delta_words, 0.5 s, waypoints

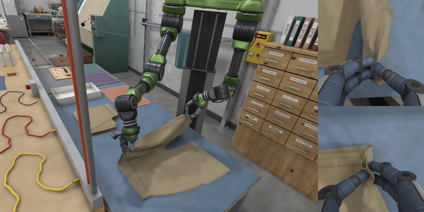R -106 604 679, -19 97 18, -60 -26 76, 0, tips 0 -11 144, 12 5 147, -12 5 146. L 221 550 935, -46 89 -6, -62 -27 74, 0, tips 0 11 143, 12 -3 145, -12 -3 145. Base. Camera 737, 4 47 88, 100 -8 0

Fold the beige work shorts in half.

R right 2 up 1 near 3 tipaway 0t500521489i500480489m500482491 L right 4 up 1 near 5 tipaway 0t500480490i500515492m500514492 B500500500
